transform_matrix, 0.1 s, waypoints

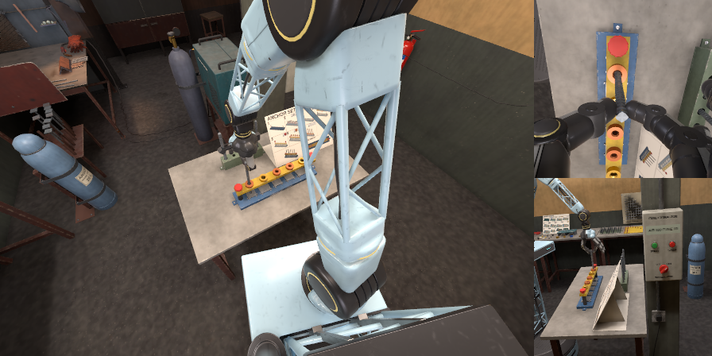R 561 167 268, 5 2 -100, 96 29 5, 6, tips 0 -18 174, 30 95 176, 0 11 175, -30 97 176. Camera 11 189 929, 57 -12 -82, -20 -98 0
matrix: -0.291 0.955 0.049 0.561 0.957 0.290 0.020 0.167 0.005 0.052 -0.999 0.268; gripper: 0.006; thumb: 0.000 -0.018 0.174; index: 0.030 0.095 0.176; middle: 0.000 0.011 0.175; ring: -0.030 0.097 0.176

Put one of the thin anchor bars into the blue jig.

matrix: -0.291 0.955 0.053 0.561 0.957 0.291 0.022 0.167 0.005 0.057 -0.998 0.270; gripper: 0.000; thumb: 0.000 -0.016 0.173; index: 0.030 0.094 0.176; middle: 0.000 0.007 0.174
